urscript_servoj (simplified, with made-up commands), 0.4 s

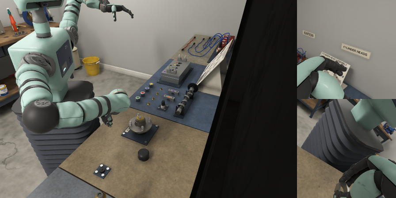R joints 59 82 -72 119 -83 82 64, 298 -247 118, 0 0 -100, -66 75 0, 16, tips 13 24 104, 18 51 105, 4 54 105. L joints 9 122 34 139 -115 50 -58, 378 157 499, 44 -73 -52, -89 -45 -11, 81, tips 13 10 103, 18 -89 104, 3 -89 105. Torso joints 313. Base. Camera 458 -918 727, 4 82 -58, 100 -5 0
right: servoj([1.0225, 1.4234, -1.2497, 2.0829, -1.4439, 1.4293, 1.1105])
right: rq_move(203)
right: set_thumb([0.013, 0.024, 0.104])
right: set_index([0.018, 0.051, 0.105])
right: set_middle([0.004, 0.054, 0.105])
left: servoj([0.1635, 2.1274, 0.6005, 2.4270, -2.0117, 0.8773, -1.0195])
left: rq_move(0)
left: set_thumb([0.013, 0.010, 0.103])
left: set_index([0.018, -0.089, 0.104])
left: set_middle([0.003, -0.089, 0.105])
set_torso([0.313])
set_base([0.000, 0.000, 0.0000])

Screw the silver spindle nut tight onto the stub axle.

right: servoj([1.2611, 1.1640, -1.2894, 1.7508, -1.5045, 1.7614, 0.8627])
right: rq_move(251)
right: set_thumb([0.014, 0.038, 0.100])
right: set_index([0.017, 0.042, 0.102])
right: set_middle([0.003, 0.047, 0.102])
left: servoj([0.1649, 2.1252, 0.6005, 2.4274, -2.0102, 0.8784, -1.0220])
set_base([0.000, 0.000, 0.0001])
